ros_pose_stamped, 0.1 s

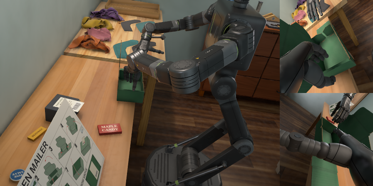R 389 -203 887, 3 28 -96, 10 96 28, 96, tips 122 1 40, 27 144 97, 4 153 102, -18 145 98, -38 123 84. L 410 111 912, 0 -3 -100, -18 98 -3, 54, tips 15 -12 124, 21 -81 125, 4 -82 126, -13 -82 121, -27 -84 109. Base. Camera 359 1249 1580, 1 -85 -53, -99 -9 13
right_pose: {position: {x: 0.3888, y: -0.2030, z: 0.8866}, orientation: {x: 0.051, y: 0.989, z: 0.140, w: 0.009}}
right_gripper: {position: 0.0960}
right_thumb: {thumb_x: 0.1215, thumb_y: 0.0010, thumb_z: 0.0399}
right_index: {index_x: 0.0268, index_y: 0.1436, index_z: 0.0966}
right_middle: {middle_x: 0.0045, middle_y: 0.1532, middle_z: 0.1020}
right_ring: {ring_x: -0.0179, ring_y: 0.1446, ring_z: 0.0976}
right_little: {little_x: -0.0384, little_y: 0.1229, little_z: 0.0844}
left_pose: {position: {x: 0.4100, y: 0.1108, z: 0.9116}, orientation: {x: -0.088, y: 0.996, z: -0.015, w: 0.001}}
left_gripper: {position: 0.0541}
left_thumb: {thumb_x: 0.0150, thumb_y: -0.0122, thumb_z: 0.1241}
left_index: {index_x: 0.0208, index_y: -0.0811, index_z: 0.1253}
left_middle: {middle_x: 0.0038, middle_y: -0.0815, middle_z: 0.1255}
left_ring: {ring_x: -0.0126, ring_y: -0.0821, ring_z: 0.1212}
left_little: {little_x: -0.0272, little_y: -0.0839, little_z: 0.1089}
base: {forward: 0.0000, left: 0.0000, turn_left: 0.000}

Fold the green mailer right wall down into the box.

right_pose: {position: {x: 0.3885, y: -0.2029, z: 0.8864}, orientation: {x: 0.051, y: 0.989, z: 0.141, w: 0.009}}
right_thumb: {thumb_x: 0.1217, thumb_y: 0.0004, thumb_z: 0.0394}
right_index: {index_x: 0.0270, index_y: 0.1428, index_z: 0.0973}
right_middle: {middle_x: 0.0045, middle_y: 0.1527, middle_z: 0.1021}
right_ring: {ring_x: -0.0176, ring_y: 0.1442, ring_z: 0.0978}
right_little: {little_x: -0.0383, little_y: 0.1230, little_z: 0.0843}
left_pose: {position: {x: 0.4102, y: 0.1093, z: 0.9106}, orientation: {x: -0.094, y: 0.995, z: -0.015, w: 0.000}}
left_gripper: {position: 0.0540}
left_thumb: {thumb_x: 0.0151, thumb_y: -0.0123, thumb_z: 0.1241}
left_index: {index_x: 0.0207, index_y: -0.0807, index_z: 0.1252}
left_middle: {middle_x: 0.0039, middle_y: -0.0818, middle_z: 0.1255}
left_ring: {ring_x: -0.0126, ring_y: -0.0822, ring_z: 0.1212}
left_little: {little_x: -0.0273, little_y: -0.0840, little_z: 0.1089}
